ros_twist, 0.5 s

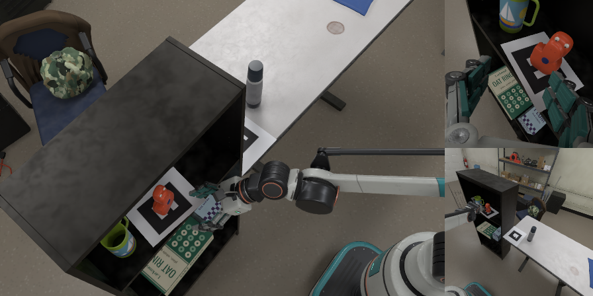R 654 355 1102, 53 55 -64, 72 -70 0, 85. Camera 370 562 2138, 31 -34 -89, -77 -64 -2

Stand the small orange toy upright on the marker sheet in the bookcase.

twist: {linear: {x: -0.006, y: 0.001, z: -0.001}, angular: {x: 0.00, y: 0.00, z: 0.00}}
gripper: {position: 0.085}
